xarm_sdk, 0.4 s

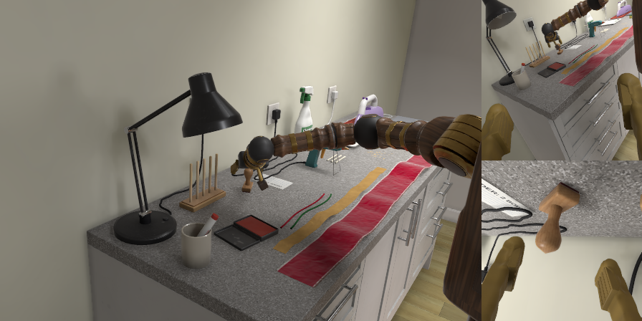R 217 -853 94, -21 -78 -59, 96 -27 0, 70. L 397 74 241, -27 -96 -7, -96 27 -3, 100. Camera 815 308 602, -42 -84 -35, -90 43 5
right.set_servo_cartesian([216.7, -853.2, 93.8, 179.6, 53.9, 74.3])
right.set_gripper_position(598)
left.set_servo_cartesian([397.3, 73.8, 240.8, -157.1, -85.8, -128.6])
left.set_gripper_position(850)

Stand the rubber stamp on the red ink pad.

right.set_servo_cartesian([196.4, -875.3, 93.5, 180.9, 55.0, 73.3])
left.set_servo_cartesian([397.3, 73.9, 240.8, -157.3, -85.8, -128.3])
